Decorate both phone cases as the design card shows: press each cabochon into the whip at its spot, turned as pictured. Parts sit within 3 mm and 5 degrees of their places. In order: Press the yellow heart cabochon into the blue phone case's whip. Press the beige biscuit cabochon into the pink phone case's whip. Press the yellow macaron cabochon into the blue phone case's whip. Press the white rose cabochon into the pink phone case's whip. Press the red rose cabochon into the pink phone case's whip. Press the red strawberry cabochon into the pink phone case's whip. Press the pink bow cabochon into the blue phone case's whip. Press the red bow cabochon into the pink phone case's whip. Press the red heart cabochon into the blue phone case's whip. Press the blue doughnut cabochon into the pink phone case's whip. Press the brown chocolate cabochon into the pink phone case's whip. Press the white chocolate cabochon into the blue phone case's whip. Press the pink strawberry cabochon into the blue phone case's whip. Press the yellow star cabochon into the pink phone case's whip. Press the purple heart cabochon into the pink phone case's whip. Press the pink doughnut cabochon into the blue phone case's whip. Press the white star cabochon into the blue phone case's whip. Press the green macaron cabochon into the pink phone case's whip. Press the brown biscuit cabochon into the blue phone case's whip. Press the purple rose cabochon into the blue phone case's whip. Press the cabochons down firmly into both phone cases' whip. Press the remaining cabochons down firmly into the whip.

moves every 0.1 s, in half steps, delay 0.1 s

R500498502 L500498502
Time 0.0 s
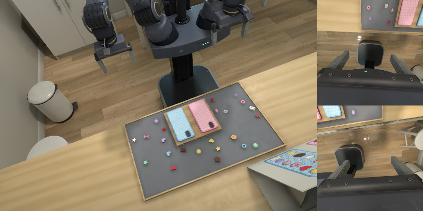C555 R437647404500600500404500473110e433572481 L546645421500600500404500473110e572572494

B502497500
B508490501
B516479503
R498502498 B524469504
B530461505
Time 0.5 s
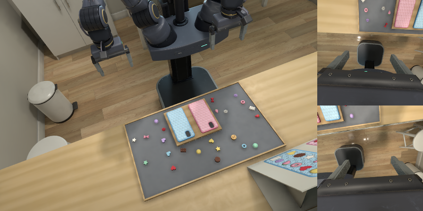C555 R432647396500600500404500472110e428572472 L542645413500600500404500472110e566572486

L498500500 B535455505
B538450506
B539449506
B540447507
B537452506
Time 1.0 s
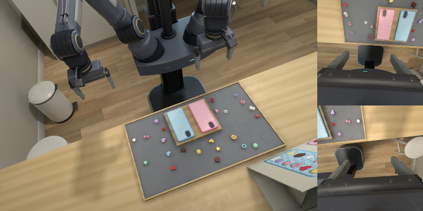C555 R416647368500600500405500470110e410572445 L524645387500600500405500470110e548572461

B534456506
B528464505
B521471504
B513482502
B506492501
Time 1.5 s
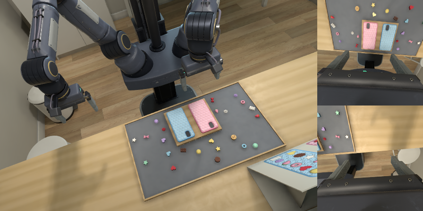C555 R405647349500600500405500468110e398572426 L513645370500600500405500468110e536572445

hold
hold
hold
hold
hold
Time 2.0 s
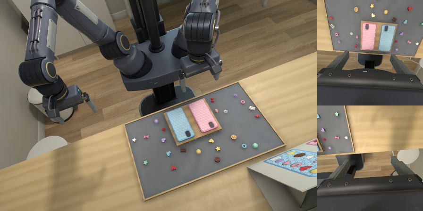C555 R405647349500600500405500468110e398572425 L513645370500600500405500468110e535572444

hold
hold
R518502502500502500460 L508502500500502500460
R538506500500504500460 L518508496500504500460
R568516498500508500460 L530518490500508500460
R592526496500510500460 L540526488500510500460
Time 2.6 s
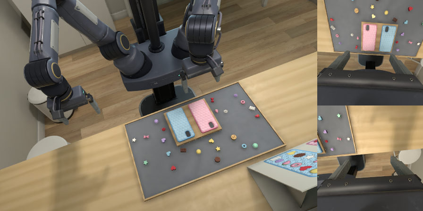C555 R412649348500600500404500472093e398573423 L516647369500600500404500471091e536573443

R612536496500512500460 L548534486500512500460
R616540496500514500460 L552540484500514500460
R618542496500516500464 L552546484500514500466
R618546496498516500500 L550548484498514500500
R618548496498514500500 L550548484498514500500
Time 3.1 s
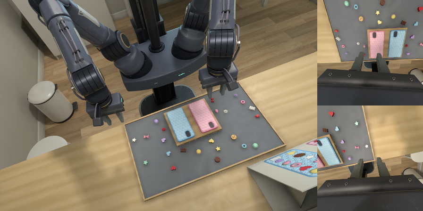C555 R442660346499600500401500484028e404576409 L529658364500600500401500483028e540576438

R620550496500514498500 L552552482500514500500
R622554494500514498500 L552554482500514500500
R622556494500514498500 L552556482500514500500
R618556496498514500500 L552556482498514500500
R616556494498516500500 L550556482498514500500
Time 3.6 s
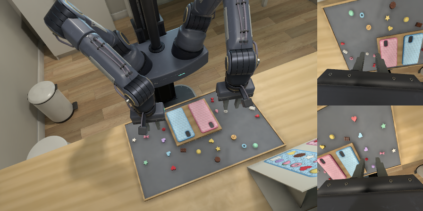C555 R474674344500600501400500497028e421583391 L543673359500600501400500496028e546582430

R620560494498516498500 L550560484500514500500
R618560494500514498500e590554450 L550560484500514498500
R616560494500514498500e594560456 L550562482498514498500
R614556494498514498500e596562468 L550560482498514500500
R610536494498514500500 L546558484500512500500
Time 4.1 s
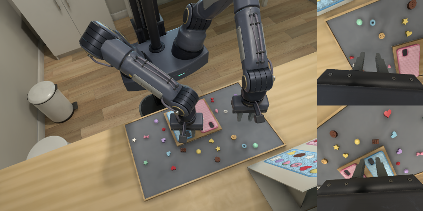C555 R505691343500600501401500511028e446597380 L557690354500600500400500509028e552592421

R596516494498512500500 L540550486500510500500
R570528496498508498500 L528538490498508500500
R544552498500506498500 L518526494498506500500
R518540500 L506510498
R504514500
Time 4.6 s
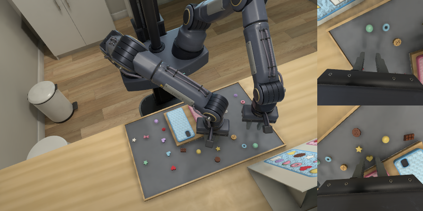C555 R522700342500600501402499518028e461608378 L564699351499600500401499516028e556598417

R498498500 L500496502500500498500
hold
hold
hold
L496498502
R496496502 L496496502
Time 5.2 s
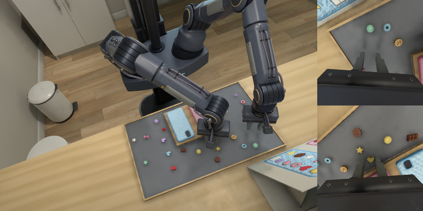C555 R522700341500600500402500518028e461608378 L564699351500600500401500516028e556598417

hold
hold
hold
R498508502
R498516502
R498518502
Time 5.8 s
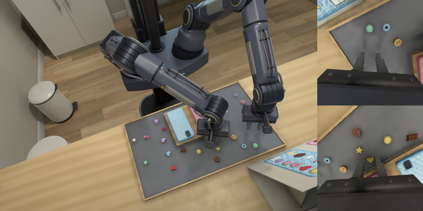C555 R522702341500600500402500518028e461609377 L564699351500600500401500516028e556598417

R498514502
R498508502
R498504502500500500497
hold
hold
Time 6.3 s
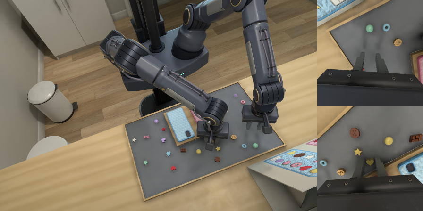C555 R522704342500600501402500518025e461610377 L564699351500600500401500516028e556598417

R500498500498500500497
hold
R498498502500500500497
hold
R498498502500500498497
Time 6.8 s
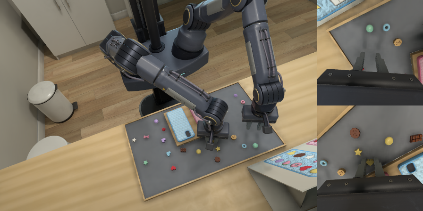C555 R522704341500600500402500518019e461610377 L564699351500600500401500516028e556598417

hold
hold
R498498502
R498488502
R498476502500498500500 L498498502
R496464506500496500500 L492496500
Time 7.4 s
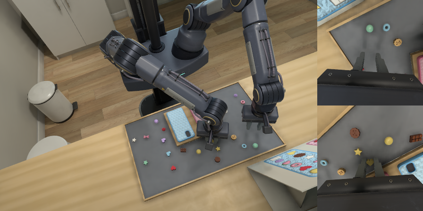C555 R522703342500600500402500518019e461608378 L564699351500600500401500516028e556598417

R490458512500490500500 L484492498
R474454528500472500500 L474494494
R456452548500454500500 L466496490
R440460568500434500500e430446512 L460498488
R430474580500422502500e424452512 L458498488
